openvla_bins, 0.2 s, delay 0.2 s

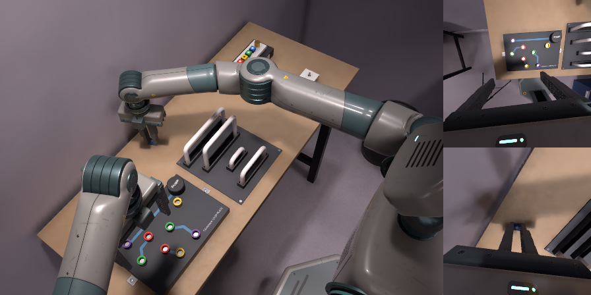R -227 -24 1279, 5 54 84, 98 13 -15, 18. L -162 190 842, 6 54 84, 52 -73 44, 128. Base. Camera 1065, -6 -54 -84

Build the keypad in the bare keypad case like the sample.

148 100 103 127 131 134 2 128 128 128 128 128 128 255 128 128 128
